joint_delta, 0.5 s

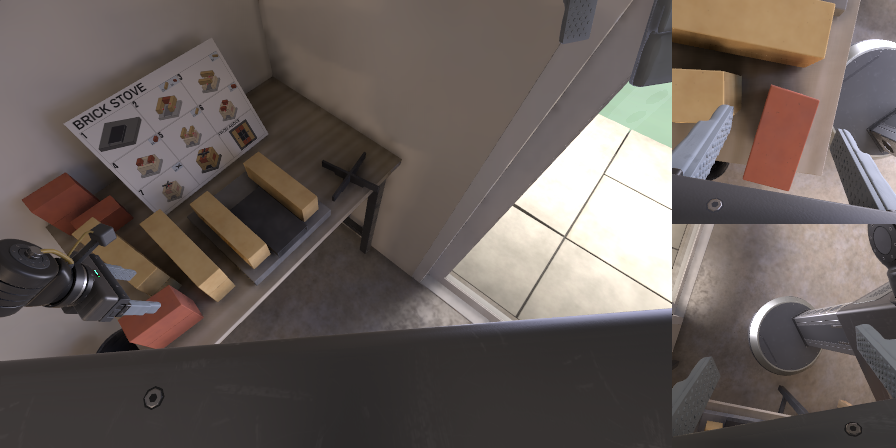R joints 165 8 -138 112 -72 81 -105, 320 -214 1363, -41 -20 -89, -90 25 35, 110. L joints 88 75 -122 140 -48 -28 -87, 312 348 922, 19 -21 -96, -75 -67 0, 79. Torso joints 820. Base. Camera 115 -5 1497, 47 -4 -88, -8 -100 0

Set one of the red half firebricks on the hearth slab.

R500500501500500500501500 L487551500500509523395500 B500500500
